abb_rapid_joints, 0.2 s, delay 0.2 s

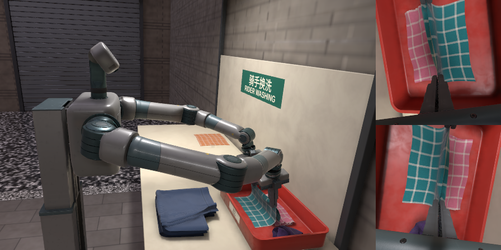R joints 80 25 -90 67 -101 68 -47, 799 -161 103, 23 12 -97, 97 0 23, 3. L joints 82 12 -94 60 -100 68 -40, 798 30 104, 23 -12 -97, -97 0 -23, 3. Torso joints 753. Base. Camera 181 -1088 775, 21 93 -29, 98 -21 4
T_ROB_R: MoveAbsJ [80.5,25.3,-89.9,67.4,-100.6,68.3,-47.4], vmax, fine, tool0;
T_ROB_R: g_MoveTo 2.9;
T_ROB_L: MoveAbsJ [82.3,11.5,-93.7,60.3,-99.9,67.6,-39.8], vmax, fine, tool0;
T_ROB_L: g_MoveTo 2.5;
Set_torso [752.8];
Set_base [0.0,0.0,0.0];

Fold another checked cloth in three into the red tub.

T_ROB_R: MoveAbsJ [79.7,27.6,-91.7,72.7,-101.5,67.0,-43.8], vmax, fine, tool0;
T_ROB_R: g_MoveTo 1.6;
T_ROB_L: MoveAbsJ [81.2,13.7,-94.9,66.6,-102.2,66.7,-35.0], vmax, fine, tool0;
T_ROB_L: g_MoveTo 4.0;
